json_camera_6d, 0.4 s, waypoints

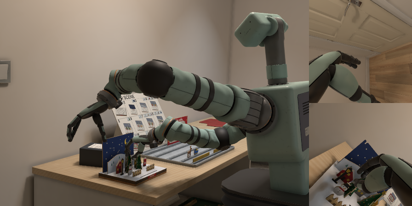R -81 205 1649, -32 88 35, -76 -45 46, 14, tips 14 39 102, 17 66 105, 3 66 105. L -197 105 1285, 1 97 -25, 98 4 20, 81, tips 13 10 103, 18 -89 104, 3 -90 105. Base. Camera 508, 4 -99 -13
{"right": {"position": [-0.081, 0.205, 1.649], "rotation": [-0.562, 0.119, -0.818, -0.764, -0.455, 0.458], "gripper": 0.014, "thumb": [0.014, 0.039, 0.102], "index": [0.017, 0.066, 0.105], "middle": [0.003, 0.066, 0.105]}, "left": {"position": [-0.197, 0.105, 1.285], "rotation": [-0.204, 0.244, 0.948, 0.979, 0.043, 0.200], "gripper": 0.081, "thumb": [0.013, 0.010, 0.103], "index": [0.018, -0.089, 0.104], "middle": [0.003, -0.090, 0.105]}, "base": [0.000, 0.000, 0.000]}

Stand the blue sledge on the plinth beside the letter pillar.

{"right": {"position": [-0.054, 0.160, 1.676], "rotation": [-0.562, 0.115, -0.819, -0.761, -0.460, 0.458], "gripper": 0.014, "thumb": [0.014, 0.039, 0.102], "index": [0.017, 0.067, 0.105], "middle": [0.003, 0.066, 0.105]}, "left": {"position": [-0.197, 0.105, 1.285], "rotation": [-0.204, 0.243, 0.948, 0.979, 0.043, 0.199], "gripper": 0.081, "thumb": [0.013, 0.011, 0.103], "index": [0.018, -0.089, 0.104], "middle": [0.003, -0.090, 0.105]}, "base": [0.000, 0.000, 0.000]}
